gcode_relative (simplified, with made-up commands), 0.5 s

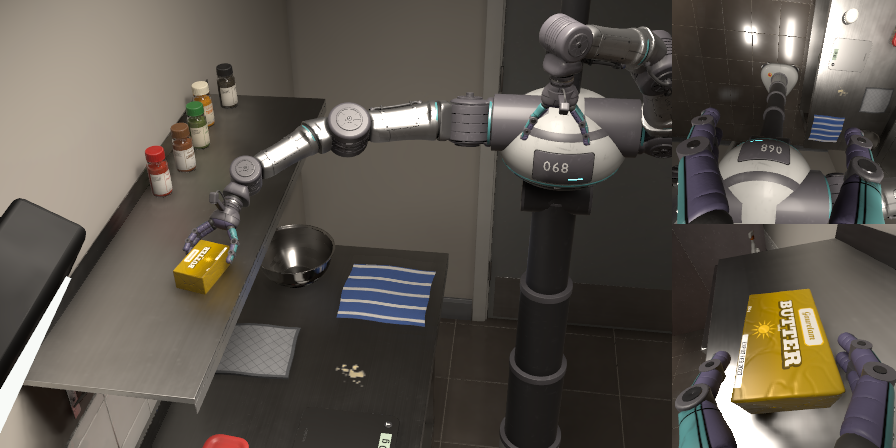R 382 -623 1404, 88 -21 -42, -23 -97 0, 76, tips 0 -45 96, 8 42 97, -8 43 97. L 275 -29 1620, 0 0 -100, 0 -100 0, 83, tips 0 50 96, 8 -49 97, -8 -49 97. Camera 1576 -102 2353, -80 -19 -58, -19 98 -5

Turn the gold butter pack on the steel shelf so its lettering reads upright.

T1 G91 G1 X-11.7 Y28.9 Z59.9 A1.9 B7.0 C0.2 S83.2
T1 M100 (thumb) 0.0 -4.1 -0.7
T1 M100 (index) 0.0 4.9 0.0
T1 M100 (middle) 0.0 4.9 0.1
